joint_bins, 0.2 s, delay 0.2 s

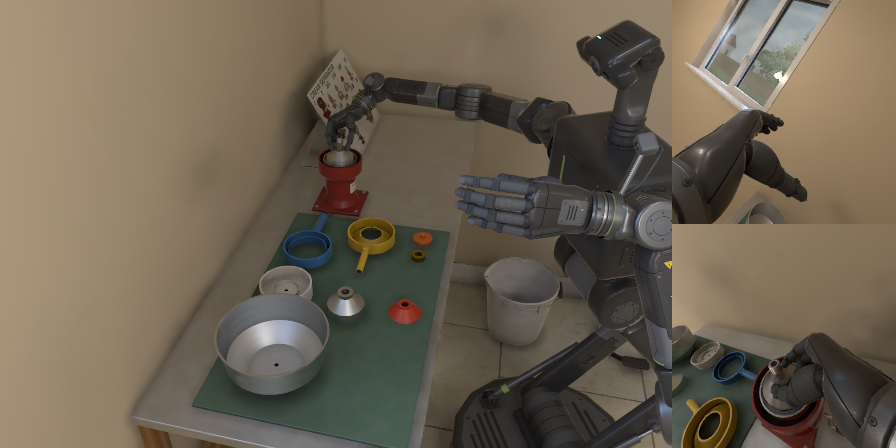R joints 53 72 -42 43 132 -69 -14, 497 -581 191, 16 75 -64, 97 -22 -1, 15, tips 15 25 125, 15 68 126, 7 44 67, -10 42 60, -22 40 55. L joints 51 64 12 126 64 -65 95, 414 308 601, 66 -75 -10, -72 -59 -36, 96, tips 15 12 123, 21 -106 124, 4 -106 125, -13 -107 122, -28 -104 102. Torso joints 300. Base. Camera 718 999 1064, -10 -80 -59, -99 15 -3

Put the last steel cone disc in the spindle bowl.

128 128 128 128 128 128 128 50 128 125 128 128 129 128 128 128 128 128 128 128 128 128 128 128 128 128 128 128 128 128 255 128 128 128 128 128 128 128 128 128 128 128 128 128 128 128 128 128 128 128
